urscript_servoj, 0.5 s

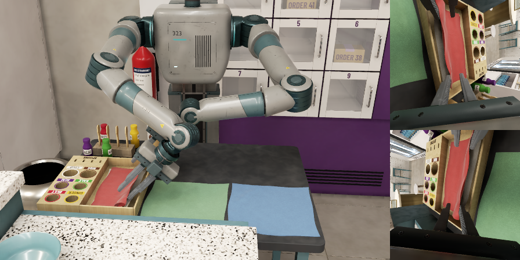R joints 87 7 -114 66 79 -106 -115, 678 -187 56, -5 -68 -73, 5 73 -68, 28. L joints 75 17 -96 104 -102 41 82, 505 -174 58, -5 -68 -73, -6 -73 68, 28. Torso joints 716. Base. Camera 1724 40 731, -91 -2 -41, -2 100 -1
servoj([1.5241, 0.1162, -1.9909, 1.1605, 1.3743, -1.8439, -2.0148]) # right
rq_move(200) # right
servoj([1.3059, 0.2994, -1.6814, 1.8176, -1.7734, 0.7073, 1.4259]) # left
rq_move(200) # left
set_torso([0.716])
set_base([0.000, 0.000, 0.0000])

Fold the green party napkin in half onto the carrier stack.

servoj([1.5837, 0.0600, -1.9873, 1.1181, 1.4632, -1.8320, -2.0209]) # right
servoj([1.3931, 0.3678, -1.6799, 1.8830, -1.6878, 0.7702, 1.4062]) # left
set_torso([0.718])
set_base([0.000, 0.000, -0.0002])
